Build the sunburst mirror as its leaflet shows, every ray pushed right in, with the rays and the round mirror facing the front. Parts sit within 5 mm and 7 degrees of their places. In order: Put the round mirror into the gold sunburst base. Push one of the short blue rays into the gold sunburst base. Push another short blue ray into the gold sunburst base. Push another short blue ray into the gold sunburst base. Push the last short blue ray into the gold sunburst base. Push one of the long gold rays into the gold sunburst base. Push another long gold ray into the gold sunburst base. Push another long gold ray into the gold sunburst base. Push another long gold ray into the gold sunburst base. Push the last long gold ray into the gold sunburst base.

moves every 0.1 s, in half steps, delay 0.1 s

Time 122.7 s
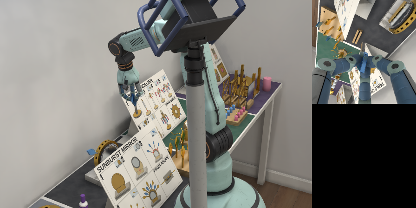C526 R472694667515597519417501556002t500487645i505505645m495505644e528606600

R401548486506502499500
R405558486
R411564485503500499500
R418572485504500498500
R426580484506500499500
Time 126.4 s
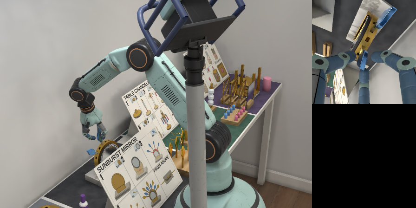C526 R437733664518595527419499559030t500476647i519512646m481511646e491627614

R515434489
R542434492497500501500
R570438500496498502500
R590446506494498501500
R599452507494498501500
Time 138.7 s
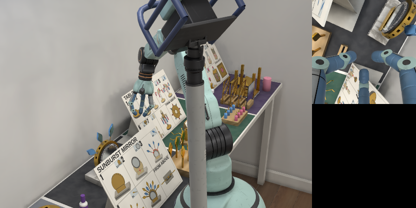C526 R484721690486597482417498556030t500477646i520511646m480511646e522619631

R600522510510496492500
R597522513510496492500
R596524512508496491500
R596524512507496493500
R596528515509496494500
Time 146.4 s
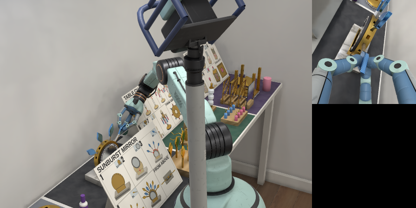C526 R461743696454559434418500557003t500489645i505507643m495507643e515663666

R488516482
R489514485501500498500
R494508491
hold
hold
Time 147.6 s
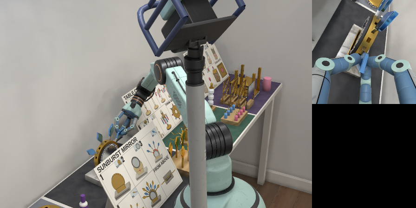C526 R458747692454560434418501557010t500485646i508508643m492508644e513662665

Rt500494501i509502503m491503503
Ri507501502m494502502
R506492509m496501501
R516480523
R529470532
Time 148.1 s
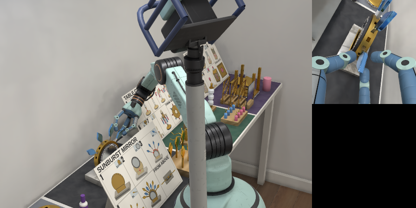C526 R459745694454560434418501557028t500477647i518511646m481512646e513663665

R542464534503500499500i501501500m499500500
R560466522508498496500
R580470504517498490500
R591474492525498485500
R591480484528496483500
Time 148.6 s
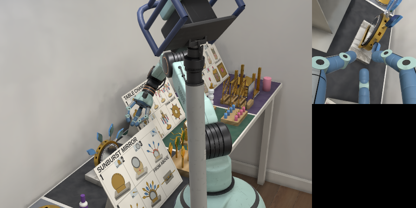C526 R475737699458568440418499557030t500477647i520512646m480512646e520655664

R587486482531496480500
R581490480531496480500
R577494480531494480500
R575496479531494480500
R574500480531496480500
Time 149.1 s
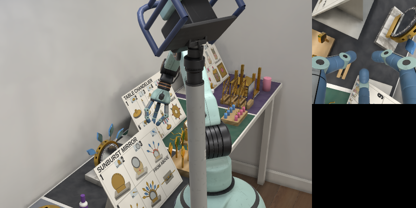C526 R498735695472588461416497554030t500477647i520512646m480512646e528632650

R577502480531496480500
R578508478529494479500
R579512476529496479500
R583520477528496480500
R586528477525496481500
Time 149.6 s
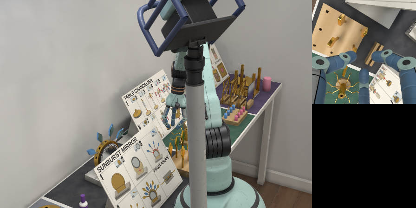C526 R520737689490599487414498550030t500477647i520512646m480512646e534618635

R575536479521496483500
R553540486514498490500
R529532493506500495500
R511516498
hold
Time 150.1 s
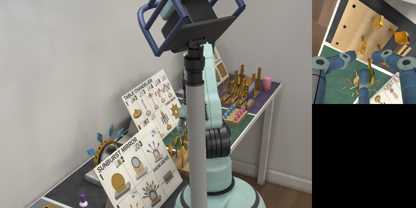C526 R535745686499600500412499548030t500477647i520512646m480512646e538616631

R501500498501500498500
hold
hold
R499518502
R496534502
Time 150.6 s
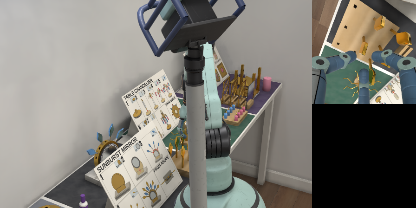C526 R536746686500600500412500548030t500477647i520512646m480512646e538616631

R497540501
R500536500
R500534500
R500532500
R500520500
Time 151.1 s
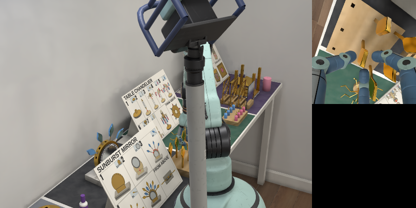C526 R535756686500600500413500548030t500477647i520512646m480512646e537620638

R500506500
hold
hold
Rt500505500i497498500m504498500
hold
Rt500505500i497498500m504497500
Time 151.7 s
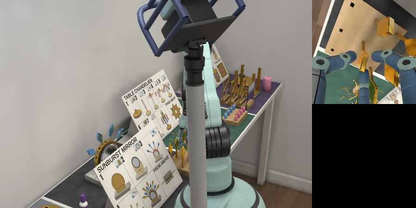C526 R535758686500600500413500548029t500478647i519511646m481511646e536622640

Rt500505500i497498500m504497500
Rt500505500i497498500m504497500
Rt500505500i497498500m504498500
Rt500505500i496498500m505498500
Rt500500499i496498500m501500500
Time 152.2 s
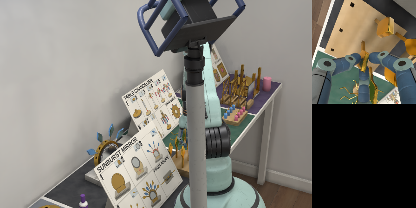C526 R535758686500600500413500548015t500486647i515509646m487508647e536622640

Rt500499499i496497500m500500499
Ri496496499
Ri500499500m501498500
Rt500512494i487492492m514491492
Rt500523487i475486481m527484480
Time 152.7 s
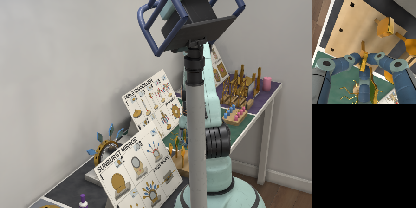C526 R535758686500600500413500548013t500485647i511507647m488508647e536622640

Rt500530480i468481470m532480470
R500496500i473481474m526481475
R500478500i474481475m525481476
R500458500m525480476
R499446497
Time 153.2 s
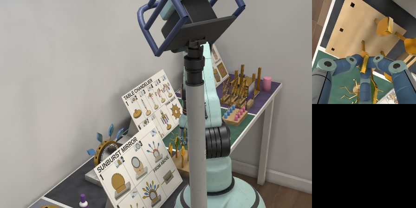C526 R535756686500600500413500548003t500488645i505506644m495506643e537620638

R499440497i475480475
R498424492501500498500
R493406486503500495500i475480476m524479476
R483398479505500496500
R474400478506502495500
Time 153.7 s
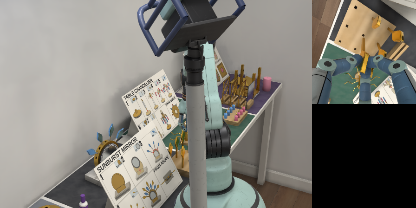C526 R535736684502600502413500548003t500488645i505506644m495506643e537611622

R465402476506502495500i476479476
R458404473506502495500
R449406472509502494500m523479477
R444412472509502494500
R438416467509502494500
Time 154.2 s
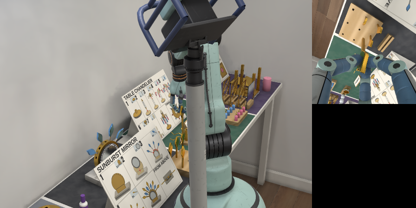C526 R526712678506599509413501550003t500488645i506506644m495506643e538604598

R433422464510502492500
R426432459510502492500i477479477m522478478
R421438456510502492500
R416448453510502492500
R410460451511502495500
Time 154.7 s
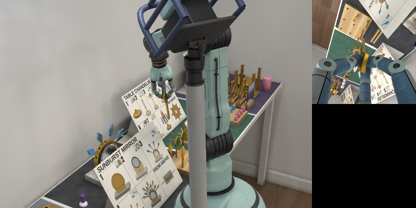C526 R506689667514597520415502552003t500488645i506506644m495506643e543603585

R407474449511502495500
R405488447510502492500t500528480i478478477m521478478
R402504448510502492500
R401516450512502493500
R402530452512502493500
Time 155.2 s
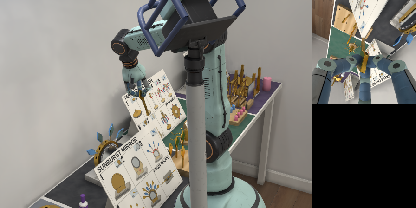C526 R481682653522593530416502554002t500488645i506505644m495506643e539603589

R407542456509502494500i479478478m520477479
R408552461509500494500
R412560466511500495500
R414568473511500495500
R417574480508502496500
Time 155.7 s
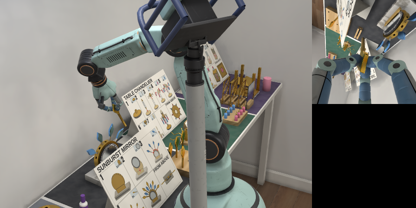C526 R456693642528587540417501556002t500488645i506505644m495505644e517608595

R420580489508502496500i480478479m519477480
R422582497508500496500
R426580513507500497500
R430578528507500497500
R449564540506500499500t500529479m518477480
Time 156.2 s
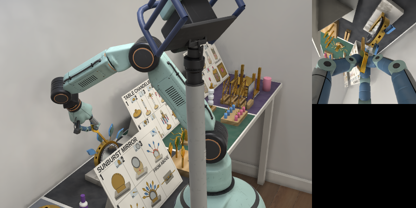C526 R434713640533582546418501558002t500488645i506505644m495505644e490623597

R468544543
R487522530502498501500i481478480m517477481
hold
hold
hold
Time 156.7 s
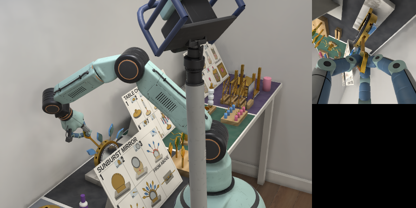C526 R427723648534581548418500558002t500488645i506505644m495505644e480632601

R499506502501500503500
R498510503502500504500t500530478i482477480m516476481
R499510504
R501510506
R504512508i483477481
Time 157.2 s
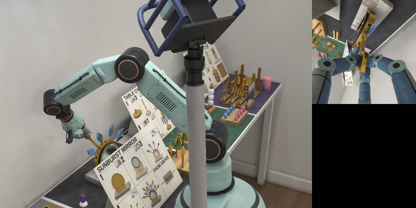C526 R426725649533581549418498557002t500487645i506505644m495505644e480632601

R506514509
R508516510m515476482
R508518510
R508518510
R508516510
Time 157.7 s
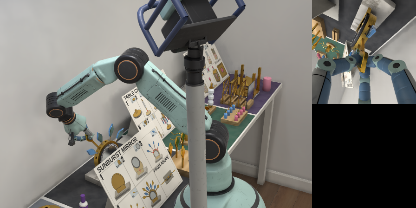C526 R428729651533581549418498557002t500487645i506505644m495505644e480633603

R505510506i484477482m514475483
hold
hold
Rt500517490i490490492m509487492
Rt500501500i499500500m501500500
Rt500498500i502501500m498501500
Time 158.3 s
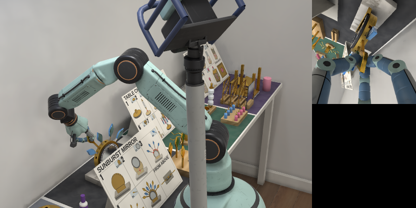C526 R429731652533581549418498557003t500487645i506505644m495505644e480634603

R501502503t500496500i503502500m496502500
R501502503t500492499i509504500m490505500
Rt500490500i511505501m487506501
Rt500495501i510504502m490504502
hold
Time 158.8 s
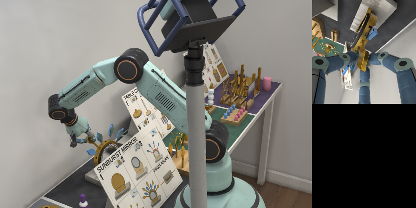C526 R429731653533581549418498557025t500477646i516510645m484511645e480634604

R496488492
R486468481
R491450474
R507438476497500501500
R537436484493500503500
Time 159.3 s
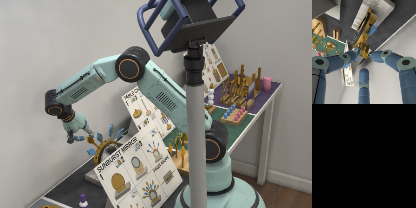C526 R428723649532581549418498557029t500477646i519511646m481511646e481632601

R569440499488500507500
R593448510484500509500
R602456514482500509500
R605464516479498510500
R606472519476498510500
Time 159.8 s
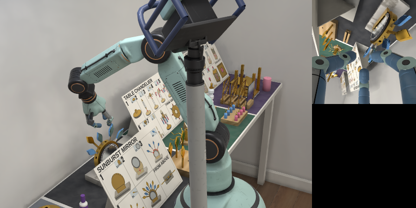C526 R449709649525589538417499556030t500477646i519511646m481511646e503615600

R608478523476498510500
R607484524477498513500
R607490527474498514500
R605496531474498514500
R603506534474498514500
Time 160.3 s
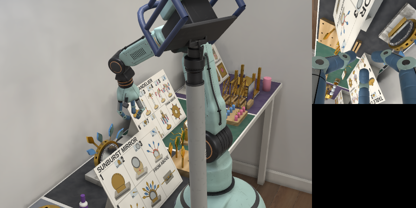C526 R476705654514597519416501554030t500477646i519511646m481511646e529605596

R602514538475498515500
R598522545477496513500
R592530550477496513500
R583544556477496513500
R572556561479496513500
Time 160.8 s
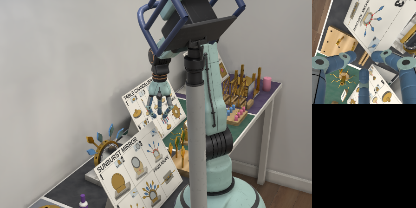C526 R505711666498600494414501551030t500477646i519511646m481511646e536605599

R558568564480498511500
R545578562480498511500
R528588555483498510500
R513598545486498510500
R501594527490498508500
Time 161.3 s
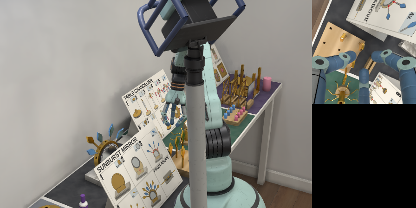C526 R517732682486596475413501549030t500477646i519511646m481511646e534615628

R494580508494498505500
R495554497
R496524495500500500500
hold
hold
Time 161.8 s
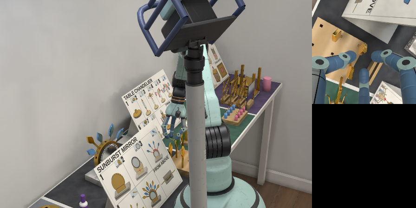C526 R516747684484594470412500548030t500477646i519511646m481511646e533625643

hold
R498516496
R496532492
R492536490
R492534490502500501500
R495532489
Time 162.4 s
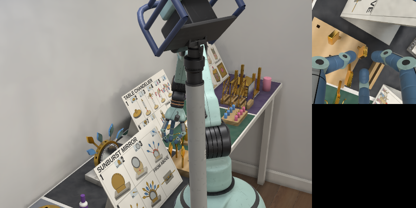C526 R516752682484594470412500548030t500477646i519511646m481511646e532627645

R497528491
R497518493
hold
hold
hold
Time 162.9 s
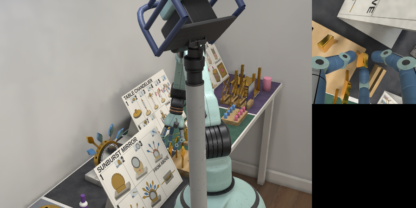C526 R515758680483594470412500548030t500477646i519511646m481511646e531629648

Rt500505500i497498500m503498500
hold
Rt500505500i496498500m503498500
Rt500505500i496498500m503498500
Rt500505500i496498500m503498500
Rt500505500i496498500m503498500
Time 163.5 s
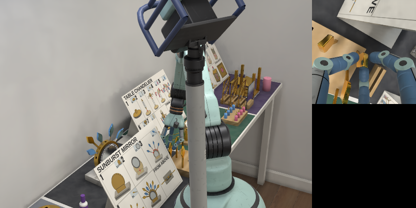C526 R515758680483594471412500548020t500483647i516509646m484509646e531629648

Rt500505500i496498500m504498500
Rt500499500i498499500m504498500
Rt500510495i488492493m512492493
Rt500521487i475484481m524485482
Rt500530479i469480471m530481472
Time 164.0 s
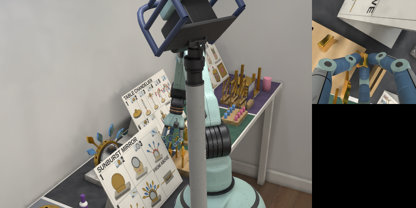C526 R515758680483594471412500548010t500486647i511507646m489507646e531629648

Ri475481476m524483477
R499488502t500529480i477481478m524482478
R500468500i477480478m526482476
R501452498i478480478
R503444499
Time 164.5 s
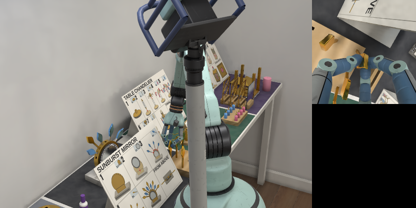C526 R514755680483594471412500548003t500489645i505506643m494506643e531627646

R509434501501500498500
R516418501505502496500t500528481i474481475
R515402496509502494500
R507396490510500492500
R496396485511500491500
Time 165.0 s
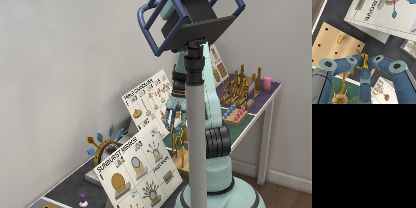C526 R517734680485596475413500549003t500489645i505507643m494506643e534616631

R486398481512500489500
R475400476512500489500
R464402471515502489500
R456408465515502489500
R448414462515500489500
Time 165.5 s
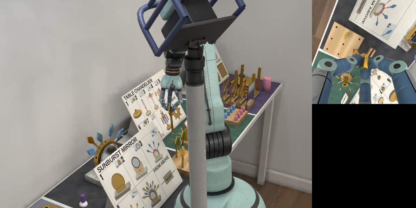C526 R513706675495599488413501550003t500489645i505507643m494506643e536606607

R439426458516500487500
R429434454518502488500
R421448449518502488500
R415464444519502486500
R413484443521502487500
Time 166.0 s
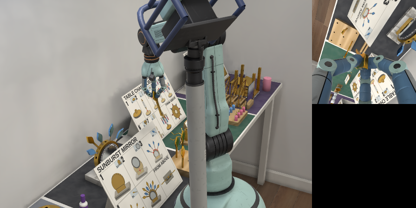C526 R495686663507600505414503552003t500489645i505507643m494506643e539603590

R410500441521502487500
R412516440521502487500
R416530443520502489500
R416542443520502489500
R418552446521502487500
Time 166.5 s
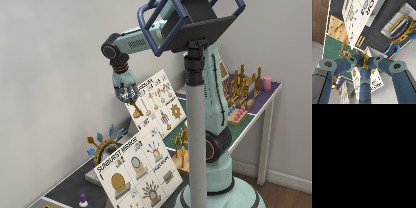C526 R472687647520595525416503554003t500489645i505507643m494506643e533604592

R421560449521500487500
R426566452520500489500
R431570455518502491500
R433574457520502489500
R433578459520500489500
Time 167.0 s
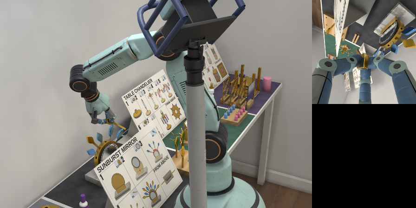C526 R451703634531585542417503556003t500489645i505507643m494506643e508612594

R434582465517500490500
R437584469516500491500
R439584473517500492500
R438586477516500491500
R436588483514500493500
